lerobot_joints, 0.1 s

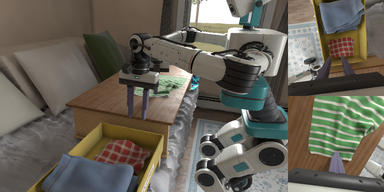R joints 96 -2 -96 71 -82 86 -34, 468 68 777, 0 0 -100, -96 -28 0, 0. L joints 105 77 -96 99 94 -95 113, 430 448 832, 5 0 -100, 100 2 5, 40. Torso joints 203. Base. Camera 193 1060 1184, 30 -87 -39, -94 -33 2
{"right_j1.pos": 95.7, "right_j2.pos": -1.9, "right_j3.pos": -96.4, "right_j4.pos": 70.8, "right_j5.pos": -82.2, "right_j6.pos": 85.7, "right_j7.pos": -34.1, "right_grip.pos": 0, "left_j1.pos": 105.2, "left_j2.pos": 77.3, "left_j3.pos": -96.3, "left_j4.pos": 99.0, "left_j5.pos": 93.6, "left_j6.pos": -95.5, "left_j7.pos": 113.0, "left_grip.pos": 31, "t1.pos": 202.7, "forward.pos": 0.0, "left.pos": 0.0, "turn_left.pos": 0.0}

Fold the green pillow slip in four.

{"right_j1.pos": 98.6, "right_j2.pos": -0.1, "right_j3.pos": -94.3, "right_j4.pos": 72.0, "right_j5.pos": -80.2, "right_j6.pos": 88.3, "right_j7.pos": -34.0, "right_grip.pos": 12, "left_j1.pos": 105.5, "left_j2.pos": 75.8, "left_j3.pos": -95.8, "left_j4.pos": 98.9, "left_j5.pos": 94.2, "left_j6.pos": -96.9, "left_j7.pos": 114.4, "left_grip.pos": 31, "t1.pos": 202.7, "forward.pos": 0.0, "left.pos": -0.1, "turn_left.pos": 0.0}
